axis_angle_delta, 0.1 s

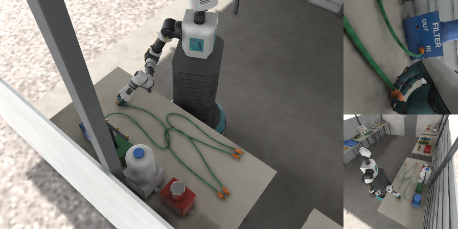R 420 -429 18, 8 -60 -80, 98 -7 16, 12, tips 15 34 124, 24 61 125, 6 60 125, -10 40 60, -21 40 54. Base. Camera 1532 216 1608, -56 -15 -81, -24 97 -2

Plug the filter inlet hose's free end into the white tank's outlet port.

position: 1.6 -0.8 3.0; rotation: 0.01 -0.02 1.00 3.8; gripper: 0.0; thumb: 0.2 1.6 -0.4; index: -0.2 -0.9 -0.3; middle: -0.1 -0.8 -0.3; ring: 0.0 0.1 -0.2; little: 0.0 0.0 -0.1
base: 0.0 0.0 0.0
